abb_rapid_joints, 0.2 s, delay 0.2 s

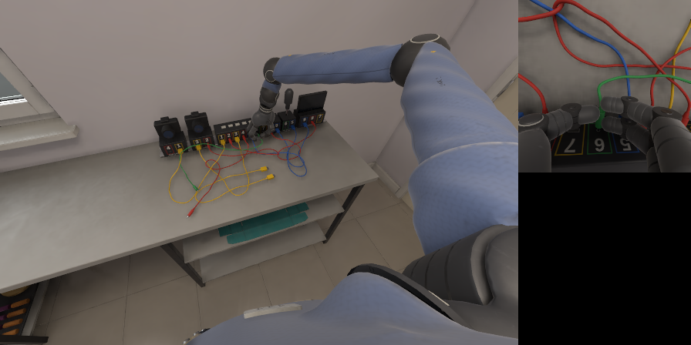R joints 93 42 -107 86 -62 1 42, 904 -285 41, 17 14 -98, -6 99 13, 1, tips 0 -18 160, 15 4 160, -15 7 162. Torso joints 752. Base. Head -19 49. Camera 132 -32 705, 62 -21 -76, -32 -95 0
MoveAbsJ [92.7,41.9,-107.5,86.1,-61.8,1.4,41.7], vmax, fine, tool0;
g_MoveTo 0.7;
Set_thumb [0.0,-18.1,159.8];
Set_index [15.2,3.6,160.2];
Set_middle [-15.2,6.6,162.1];
Set_torso [752.1];
Set_base [0.0,0.0,0.0];
Set_head [-18.6,48.8];

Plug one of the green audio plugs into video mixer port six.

MoveAbsJ [92.7,41.4,-107.4,84.9,-61.8,1.8,41.0], vmax, fine, tool0;
g_MoveTo 0.0;
Set_thumb [0.0,5.8,143.6];
Set_index [15.2,-13.5,148.3];
Set_middle [-15.2,-14.5,148.0];
